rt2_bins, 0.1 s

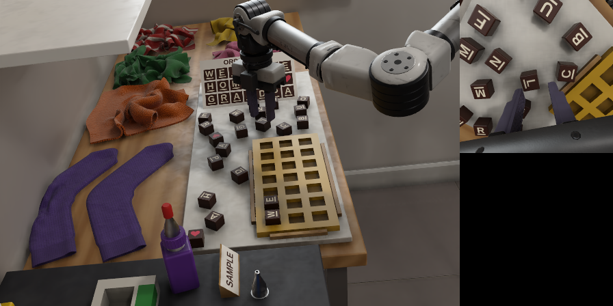R 733 55 60, 0 1 -100, -90 43 0, 34. Camera 485 1137 671, 25 -81 -54, -97 -22 -12

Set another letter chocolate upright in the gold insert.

0 128 127 127 128 128 128 175
